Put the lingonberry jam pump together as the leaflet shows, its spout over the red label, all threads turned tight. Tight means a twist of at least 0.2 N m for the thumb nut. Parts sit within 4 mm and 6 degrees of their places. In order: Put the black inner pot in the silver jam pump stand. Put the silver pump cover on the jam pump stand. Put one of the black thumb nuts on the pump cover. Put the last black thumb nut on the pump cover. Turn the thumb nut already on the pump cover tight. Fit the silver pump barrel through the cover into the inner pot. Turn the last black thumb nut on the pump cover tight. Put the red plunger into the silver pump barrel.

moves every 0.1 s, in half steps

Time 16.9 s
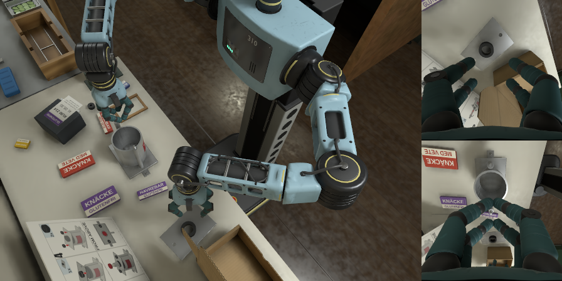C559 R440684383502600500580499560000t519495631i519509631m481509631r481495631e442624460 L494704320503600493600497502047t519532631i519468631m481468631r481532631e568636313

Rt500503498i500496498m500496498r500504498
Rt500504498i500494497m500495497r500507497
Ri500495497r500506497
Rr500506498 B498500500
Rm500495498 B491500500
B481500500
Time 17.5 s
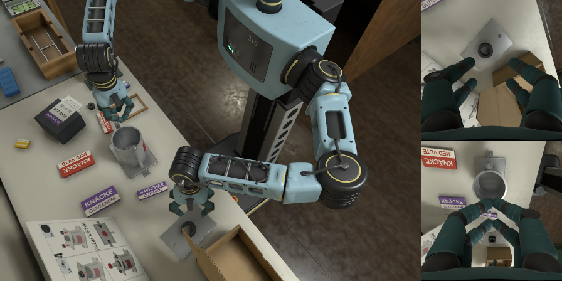C559 R441685384502600500580498560000t519495631i519508631m481508631r481496631e443624461 L496704321503600493600497502047t519532631i519468631m481468631r481532631e569636313

B469500500
Rm500495498 B458500500
B449500500
B442500500
Rt500503499i500496498r500505498 B437500500
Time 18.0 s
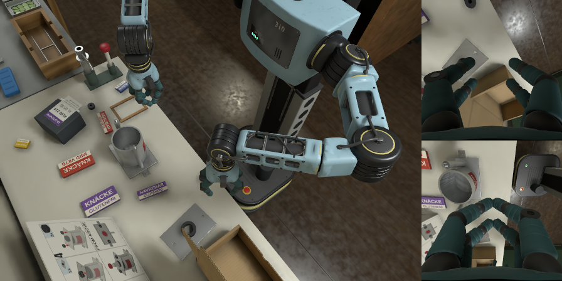C559 R463684400502600500580499560000t519495631i519508631m481508631r481496631e462623475 L518703337503600493600497502047t519532631i519468631m481468631r481532631e588636327

Rm500496498 B435500501
Rr500504498 B435500501
B437500500
B440500500
B446500500
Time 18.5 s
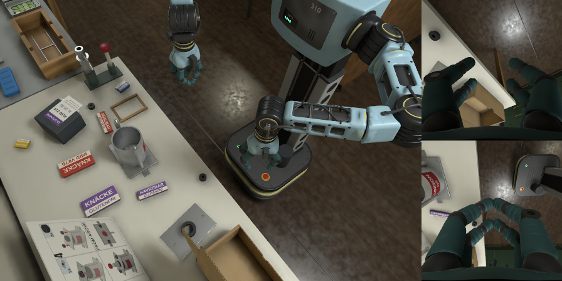C559 R491684420501600500580499560000t519496631i519508631m481509631r481496631e490624495 L546703357503600493600497503047t519532631i519468631m481468631r481532631e616636348

Rt500502499r500504498 B454500500
B464500500
Ri500496498 B474500500
B486500500
Rm500496498
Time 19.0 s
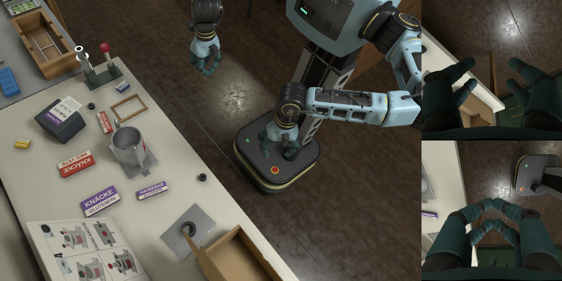C559 R503684429501600499580499560000t519495631i519508631m481509631r481496631e504624505 L558703366503600493600497503047t519532631i519468631m481468631r481532631e630636358

hold
hold
Rr500503498
hold
hold
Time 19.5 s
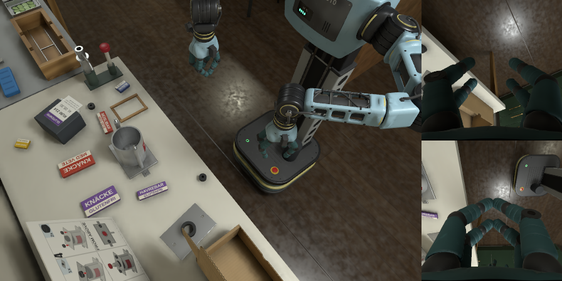C559 R502684428502600500580499560000t519495631i519508631m481509631r481496631e504624505 L557703366503600493600497503047t519532631i519468631m481468631r481532631e630636358

hold
hold
hold
R501502502 L501502502
R503506503e499510498 L503506503e498508501
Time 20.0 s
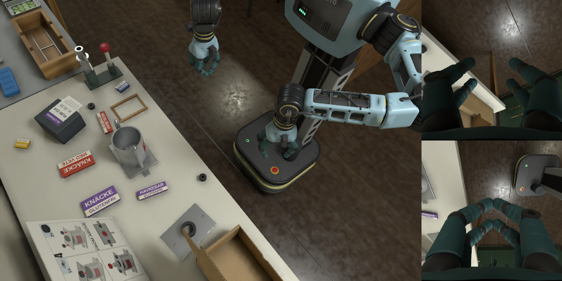C559 R502684428502600500580499560000t519495631i519508631m481508631r481495630e504624505 L557704366503600493600497503047t519532631i519468631m481468631r481532631e630636358

R503514503e499518498 L503514503e498518501
R501524504e501528497 L501524504e498526501
R501532502i500497498e501536497 L501532502e496536501
R501540502m500497498e501544497 L501540502e496542501
R501548502t500501498e499552498 L501548502e498550501
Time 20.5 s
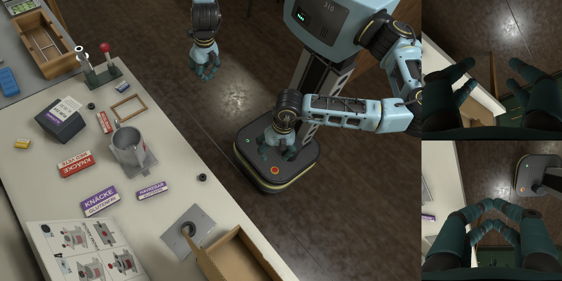C559 R502691428502600500580499560000t519496631i519509630m481509630r481496630e504629505 L557710366503600493600497503047t519532631i519468631m481468631r481532631e630642358

R501556504t500501499e499556498 L501556502e496556499
R501564504e499560498 L501562502e496560499
R501566504e499562498 L501564502e496560499
R501562502e499562496 L501562502e496560499
R501556502t500502499e499558498 L501556502e497556499
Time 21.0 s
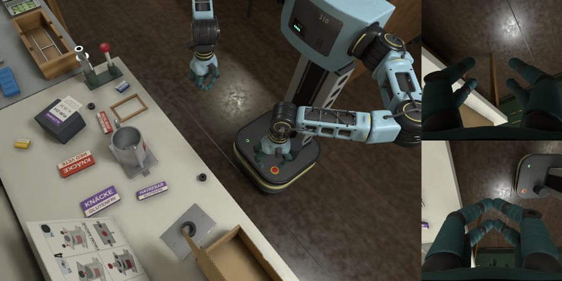C559 R502703428502600500580499560000t519495630i519508630m481509630r481496630e504641505 L557723366503600493600497503047t519532631i519468631m481468631r481532631e630653358

R501550502e501554497 L501550502e498552501
R501554504e501556497 L503552501e498554501
R501554504i500496499e501558497 L503554503e498558501
R501560502e499562498 L501558502e498562501
R501556502e499560498 L501556502e496558499
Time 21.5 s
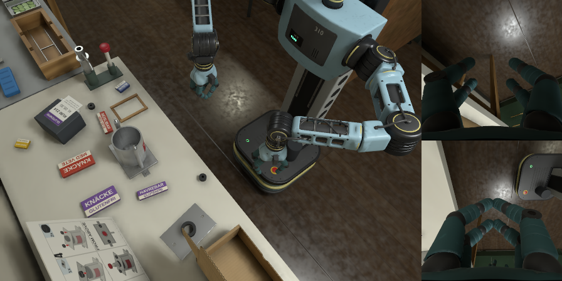C559 R502715428502600500580499560000t519495630i519508630m481509630r481496630e504652505 L557734366503600493600497503047t519532631i519468631m481468631r481532631e630665358

R501554502e499556498 L501554502e496554499
R501552502e501552497 L501550502e496552501
R501554502e501554497 L501554504e498554501
R503554501e501556497 L501552502e498556501
R501552502e499558498 L501552502e498556501
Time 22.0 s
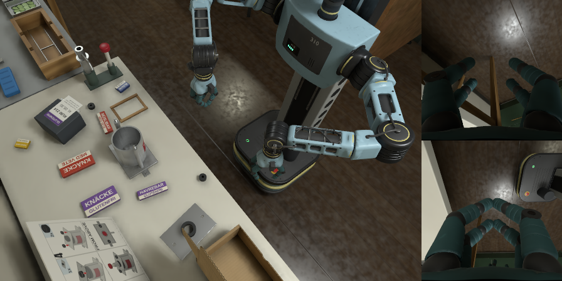C559 R502726428502600500580499560000t519495630i519508630m481509630r481496630e504663505 L557746366503600493600497503047t519532631i519468631m481468631r481532631e630676358

R501552502e499556498 L501550502e498554501
R501552504e499554498 L501552502e498554501
R501552504e499554498 L501552502e498554501
R501552504e499554498 L501552502e498552501
R501550502e501554497 L501550502e498552501
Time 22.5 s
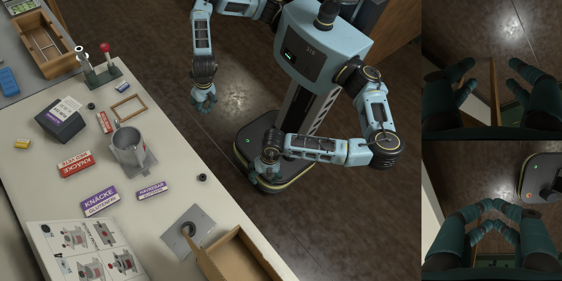C559 R502736428502600500580499560000t519495630i519508630m481509630r481496630e504674505 L557755366503600493600497503047t519532631i519468631m481468631r481532631e630687358

R501550502e501556497 L501550502e498554501
R501554502e501558497 L501554502e498558501
R501558502e501560497 L501556502e498560501
R501560502e499562498 L501558502e498560501
R501558502e499560498 L501558502e498560501
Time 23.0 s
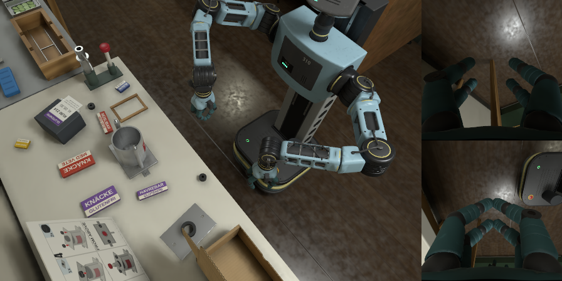C559 R502749428502600500580499560000t519495630i519508630m481509630r481496630e504686505 L557768366503600493600497503047t519532631i519468631m481468631r481532631e630699358

R503554501e499558498 L503556501e498556501
R503554501e499556498 L503554501e498556501
R501552502e501554497 L503550501e498552501
R501554502e501556497 L501554502e498556501
R501556502e499558498 L501556502e496558501
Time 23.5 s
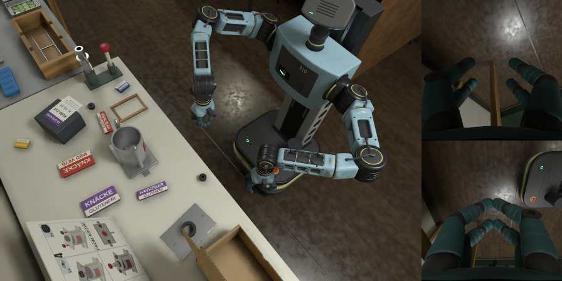C559 R502760428502600500580499560000t519495630i519508630m481509630r481496630e504697505 L557779366503600493600497503047t519532631i519468631m481468631r481532631e630710358

R501552502e499556498 L501552502e498556501
R501552502e499554498 L501552502e498552501
R501548502e499552498 L501548502e498550501
R501548502e499552498 L501548502e498550501
R501548502e501550497 L501546502e498550501
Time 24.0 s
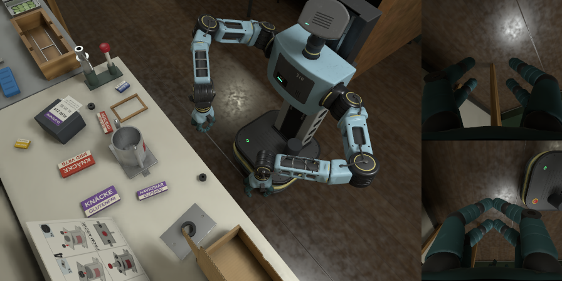C559 R502771428502600500580499560000t519495630i519508630m481509630r481496630e504708505 L557790366503600493600497503047t519532631i519468631m481468631r481532631e630721358

R501552502e501554497 L501552502e498554501
R501552502e501556497 L501552502e498556501
R501550502e499556498 L501550502e498556501
R501544502e500552500 L501544502e498550501
R501536502e502546499 L501536502e498544501
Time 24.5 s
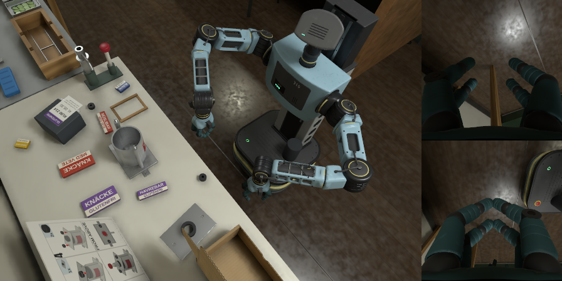C559 R502781428502600500580499560000t519495630i519508630m481509630r481496630e504719505 L557800366503600493600497503047t519532631i519468631m481468631r481532631e630732358

R501528502e502536499 L501528502e498534501
R501520502 L501520502e500524500
Ri500497498
hold
hold
Ri500497499
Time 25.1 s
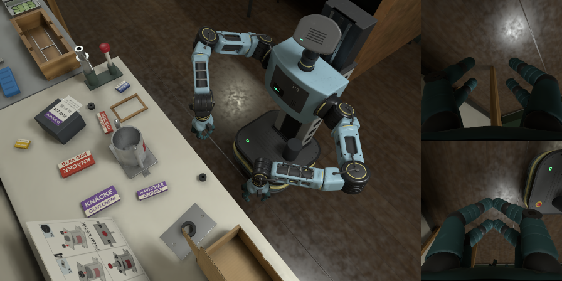C559 R502784428502600500580499560000t519495630i519508630m481509630r481496630e504723505 L557803366503600493600497503047t519532631i519468631m481468631r481532631e630736358

hold
hold
L508510510506502500500t500510500i500489500m500489500r500511500
L518524521513506500500t500522500i500478500m500478500r500522500
L533542537522510501500t500527501i500470500m500470500r500530500
L542558551530512502500t500523499i500476499m500476499r500524499
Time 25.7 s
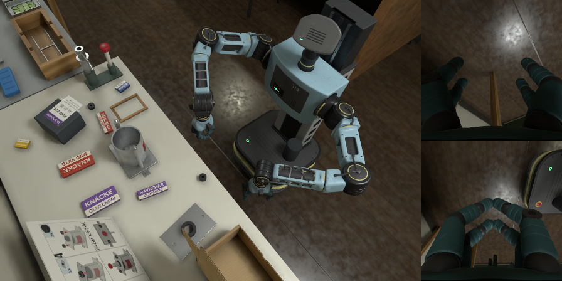C559 R502784428502600500580499560000t519495630i519508630m481509630r481496630e504723505 L560808370503600501600497499091t519554632i519447632m481447632r481553632e632738358

L552572560538514499500t500513499
L556580567544516499500
L560582570545518496500
L560584572545518496500
L560584572545518494500
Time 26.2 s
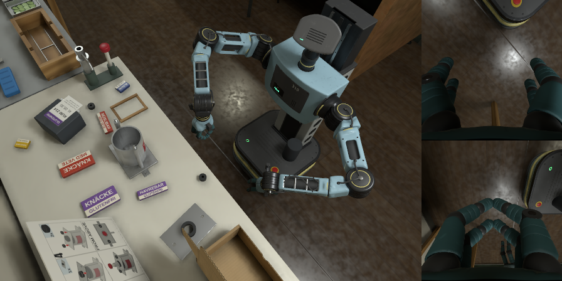C559 R502784428502600500580499560000t519495630i519508630m481509630r481496630e504724505 L572824384507595530599497486109t519563631i519437631m481437631r481563631e640746357

Ri500496499 L558586572545518494500e505538502
L558586570545518494500
L558586570544518492500
L558584572543518491500
L560586572543518489500
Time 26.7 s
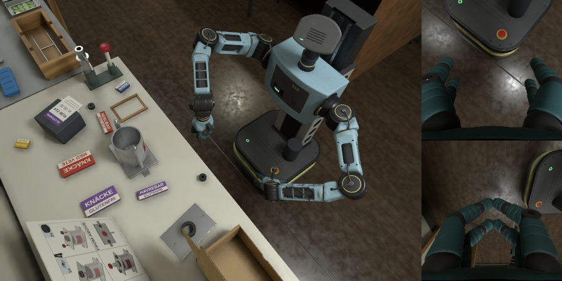C559 R502784428502600500580499560000t519495630i519508631m481509630r481496630e504724505 L584842399518580557596498473110t519563631i519437631m481437631r481563631e639756358

L558586572543518489500
L558586572544518486500
L559584574544518486500e455576527
L560580578541518485500e453580534
L562576582541518483500e454584542
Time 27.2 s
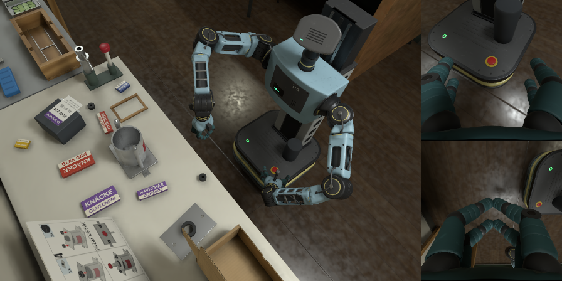C559 R502784428502600500580499560000t519495630i519508631m481509630r481496630e504724505 L597859415534557575592499460110t519563631i519437631m481437631r481563631e631771363

L562572584539518484500e455588553
L564568587540518481500e458592564
L565562591538516482500e461592574
L563554592537516480500
L561546591534516481500
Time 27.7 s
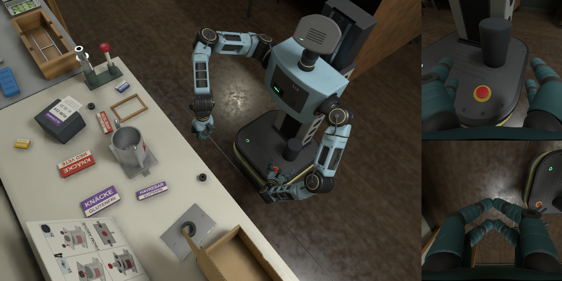C559 R502784428502600500580499560000t519495630i519508631m481509630r481496630e504724505 L610872433549528582586500449110t519563631i519437631m481437631r481563631e622789376

L553534581524512485500
L547524570516508490500
L537514555
L528510541
L516504526
